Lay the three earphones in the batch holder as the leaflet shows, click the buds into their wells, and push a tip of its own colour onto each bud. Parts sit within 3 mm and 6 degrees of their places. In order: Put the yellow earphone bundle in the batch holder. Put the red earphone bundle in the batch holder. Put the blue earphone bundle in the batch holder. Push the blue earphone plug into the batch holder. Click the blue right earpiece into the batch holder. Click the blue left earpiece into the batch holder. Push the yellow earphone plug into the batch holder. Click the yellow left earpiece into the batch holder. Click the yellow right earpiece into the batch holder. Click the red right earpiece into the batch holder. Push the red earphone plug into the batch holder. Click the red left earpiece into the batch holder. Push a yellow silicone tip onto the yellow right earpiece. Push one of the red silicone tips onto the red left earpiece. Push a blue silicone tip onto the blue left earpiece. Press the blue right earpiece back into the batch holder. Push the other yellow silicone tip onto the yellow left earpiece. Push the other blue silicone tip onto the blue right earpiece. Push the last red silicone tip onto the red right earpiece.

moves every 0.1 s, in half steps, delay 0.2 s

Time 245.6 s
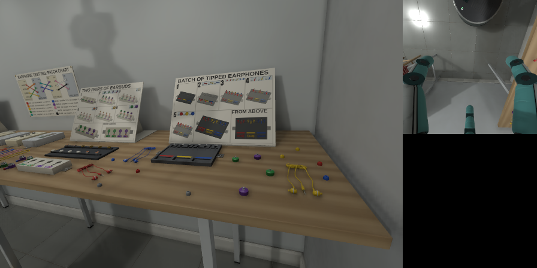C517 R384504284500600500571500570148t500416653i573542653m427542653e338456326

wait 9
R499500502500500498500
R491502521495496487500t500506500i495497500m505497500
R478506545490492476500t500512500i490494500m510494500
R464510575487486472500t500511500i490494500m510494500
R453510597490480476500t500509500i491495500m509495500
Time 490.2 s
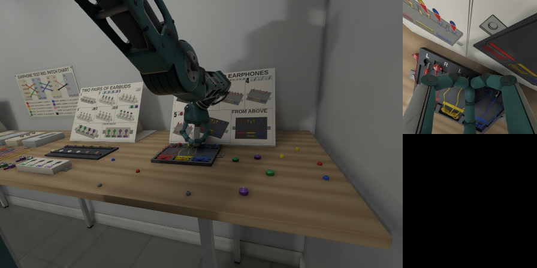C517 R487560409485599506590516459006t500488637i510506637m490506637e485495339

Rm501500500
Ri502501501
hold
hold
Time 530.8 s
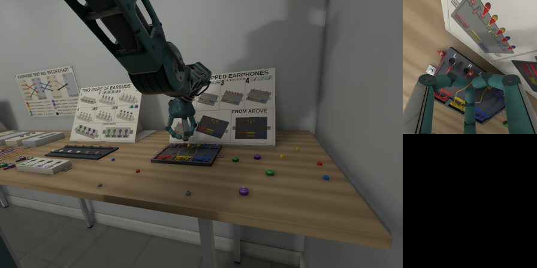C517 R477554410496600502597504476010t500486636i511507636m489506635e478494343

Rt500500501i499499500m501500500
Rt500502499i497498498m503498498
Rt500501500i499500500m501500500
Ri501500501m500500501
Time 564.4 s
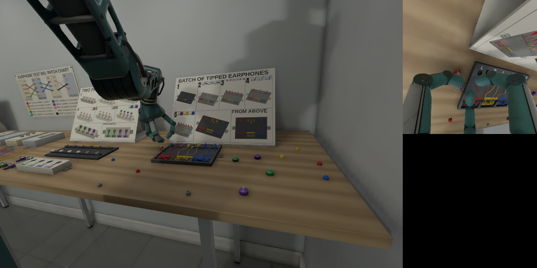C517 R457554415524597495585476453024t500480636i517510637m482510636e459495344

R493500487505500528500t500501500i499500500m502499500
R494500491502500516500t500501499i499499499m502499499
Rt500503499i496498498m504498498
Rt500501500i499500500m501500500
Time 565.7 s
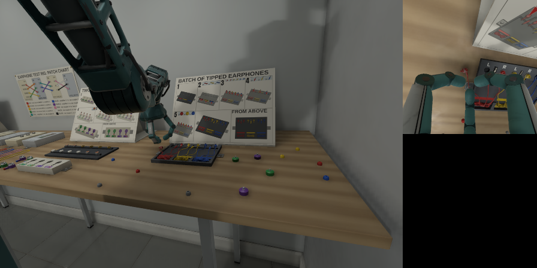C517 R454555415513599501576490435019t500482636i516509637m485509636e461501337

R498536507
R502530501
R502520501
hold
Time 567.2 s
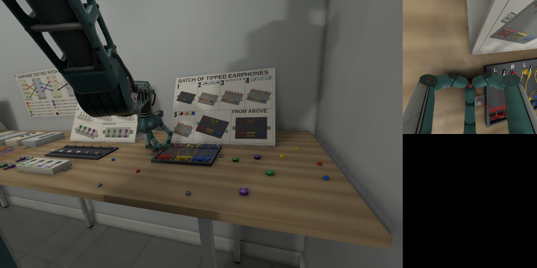C517 R453563418527596504560486421010t500487636i512507637m488507636e455501336

Rt500501499i497498497m502499498
Rt500501498i496498496m504498497
hold
Rm503498498
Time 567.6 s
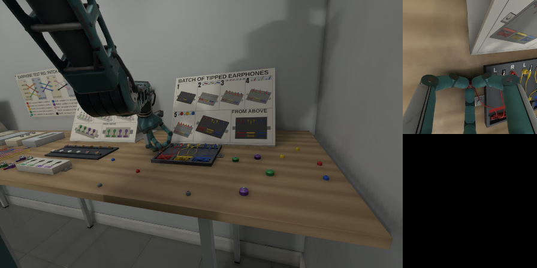C517 R453563418527596504560486421009t500488636i511507637m489506636e455501336

hold
hold
hold
R500484498500502500500
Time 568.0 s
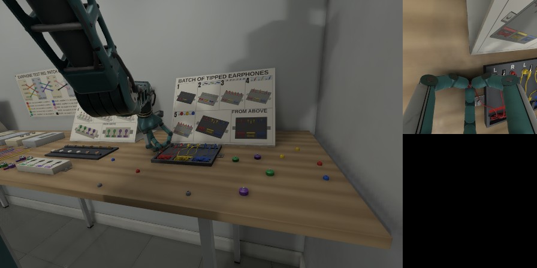C517 R453563418528596503560486421008t500488636i511506636m490506636e455501336

R502468500500508500500
R507460502500520500500i498499499
R513464501500532502500t500501500m502499499
R525478500500540502500
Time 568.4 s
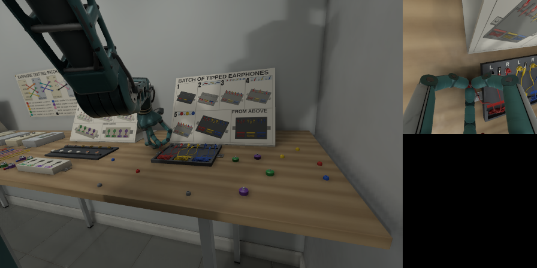C517 R454559417527596502557486419008t500488636i511506636m490506636e455502336

R537494499500542500500
R541502498498538499500t500501499
R537504499500530498500
R523516500500516498500
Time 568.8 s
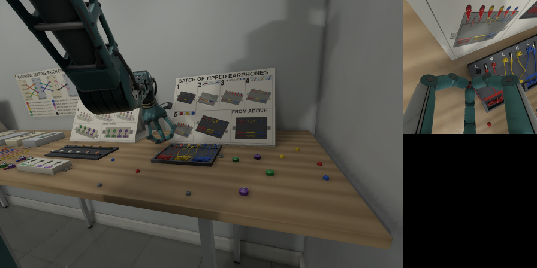C517 R459556417526596495532486406008t500488636i511506636m489506636e455500338

R508528498500506498500
R502522500
R500510500
R500502500
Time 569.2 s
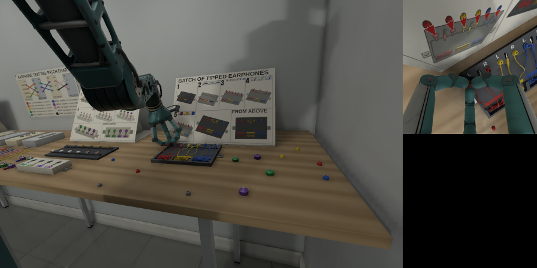C517 R463560417527596491521485403008t500488636i511506636m489506636e457499339

hold
hold
Ri499499500m501499499
Rt500500501i499500500m501500500
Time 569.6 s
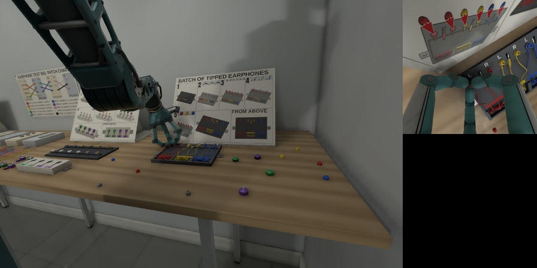C517 R463560417527596491521485403008t500488636i511506636m489506636e457499339

Rt500499500i501501500m499501500
Rt500498500i502501500m498501500
Rt500497500i503502500m497501500
Ri502501500
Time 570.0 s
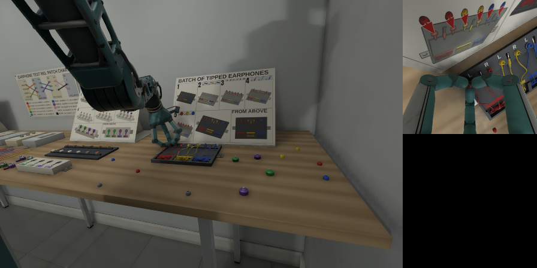C517 R463560417527596491522485403009t500487636i511507636m489506636e457499339

hold
hold
Rt500499500
hold
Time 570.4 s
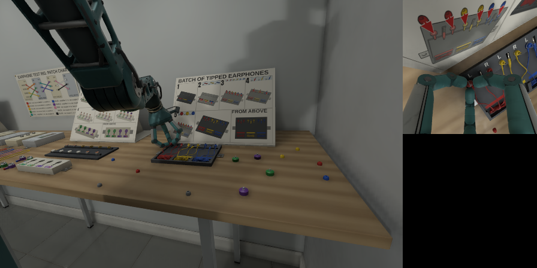C517 R463560417527596491522485403014t500485636i513508636m487508636e457499339

hold
hold
hold
R500492500
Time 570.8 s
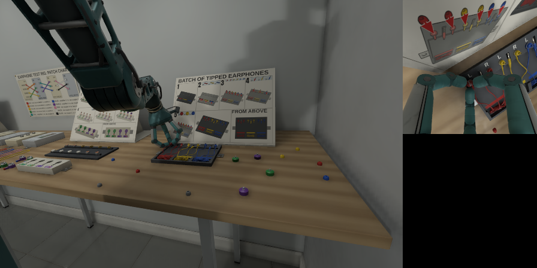C517 R463560417527596491522485403015t500484636i513508636m487508636e457499339

R500484500
hold
R500496498
hold
hold
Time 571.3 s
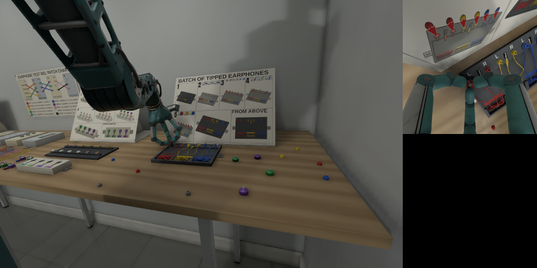C517 R463558417527596491522485403015t500484636i513508636m487508636e457499339

Rm499500500
R500496500501500504500t500502500i498499500m502499500
R497482497506500515500t500501500i499500500m501499500
R494470491509500529500t500502499i497498498m504498498
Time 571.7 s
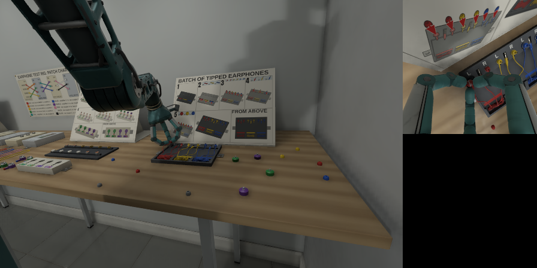C517 R463558417527596491522485403015t500484636i513508636m486508636e457499339

R491474488511500536500t500504500i497498500m503498500
R489488488511500534500t500501499i498499499m502499499
R492498492505500521500t500501499i498499499m502499498
Rt500502499i497498498m504498498
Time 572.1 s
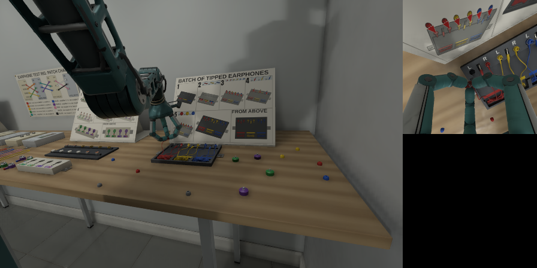C517 R461554415506600498523497403009t500487636i511506636m489506636e461504333

R499500502500500502500m503498498
hold
hold
hold
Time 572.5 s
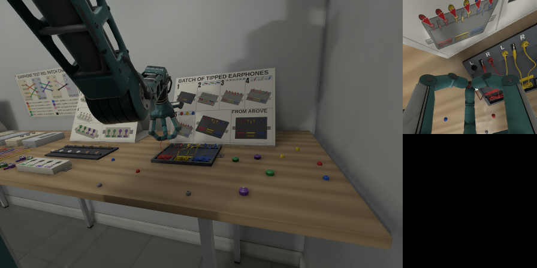C517 R460553415500600500524500403008t500487636i511506635m490506636e462505332

R507508504
R513518509
R513522511
R511520510
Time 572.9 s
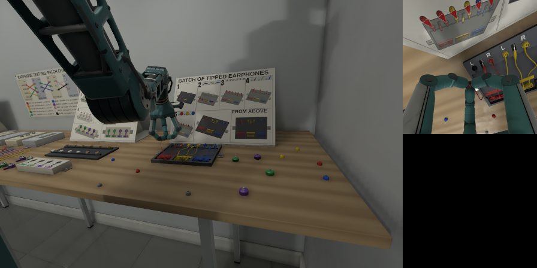C517 R460554415500600500524500403008t500487636i511506636m490506636e462504332

R507518504
R502516501
R500512500
R500508500
